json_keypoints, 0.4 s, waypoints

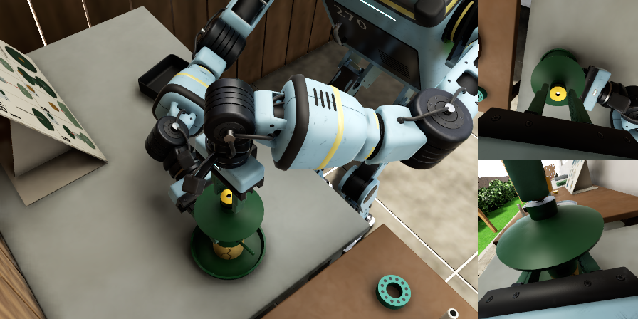R 646 120 84, 7 95 -31, 100 -8 0, 59. L 648 120 191, 0 0 -100, -3 -100 0, 38. Camera 948 444 889, -42 -42 -80, -73 68 2
{"right": {"points": [637.8, 6.8, 121.6, 607.2, 123.4, 84.1, 685.6, 117.5, 84.1]}, "left": {"points": [647.7, 119.2, 311.3, 646.7, 90.8, 191.2, 648.7, 148.6, 191.5]}}

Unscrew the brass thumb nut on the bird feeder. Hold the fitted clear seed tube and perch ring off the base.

{"right": {"points": [637.1, 6.4, 121.6, 615.2, 122.5, 83.7, 678.6, 117.2, 84.2]}, "left": {"points": [647.2, 119.6, 310.6, 635.3, 93.7, 190.5, 659.3, 146.5, 190.7]}}
